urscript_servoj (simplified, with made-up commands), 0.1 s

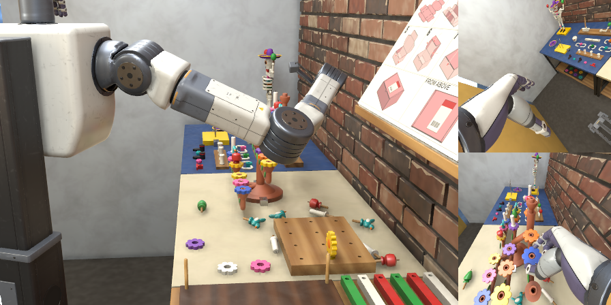R joints 12 63 8 85 92 -70 2, 533 -485 259, 2 51 -86, 100 -3 1, 24, tips 16 20 124, 15 72 126, 6 45 63, -10 43 56, -22 42 51. L joints 120 54 -78 92 86 -97 37, 548 299 587, 0 0 -100, -100 0 0, 96, tips 15 12 123, 21 -106 124, 4 -106 125, -13 -107 122, -28 -104 102. Torso joints 759. Base. Camera -920 -696 601, 93 26 -28, 27 -96 -1
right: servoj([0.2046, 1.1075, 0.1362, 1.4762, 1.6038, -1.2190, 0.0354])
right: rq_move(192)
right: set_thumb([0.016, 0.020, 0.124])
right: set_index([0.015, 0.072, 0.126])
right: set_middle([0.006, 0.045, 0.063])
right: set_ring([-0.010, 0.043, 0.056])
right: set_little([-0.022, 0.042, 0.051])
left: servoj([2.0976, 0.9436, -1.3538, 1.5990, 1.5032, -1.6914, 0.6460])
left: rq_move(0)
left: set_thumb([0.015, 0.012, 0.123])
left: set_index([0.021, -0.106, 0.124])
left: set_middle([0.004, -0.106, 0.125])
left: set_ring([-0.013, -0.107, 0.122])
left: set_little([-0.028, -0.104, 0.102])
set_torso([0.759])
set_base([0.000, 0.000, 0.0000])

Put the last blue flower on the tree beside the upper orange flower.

right: servoj([0.2052, 1.1064, 0.1341, 1.4746, 1.6028, -1.2191, 0.0337])
right: rq_move(229)
right: set_thumb([0.016, 0.019, 0.124])
right: set_index([0.014, 0.072, 0.126])
right: set_middle([0.006, 0.045, 0.064])
right: set_ring([-0.010, 0.043, 0.057])
right: set_little([-0.022, 0.042, 0.052])
left: servoj([2.0976, 0.9420, -1.3540, 1.5977, 1.5029, -1.6915, 0.6460])
set_base([0.000, 0.000, 0.0003])
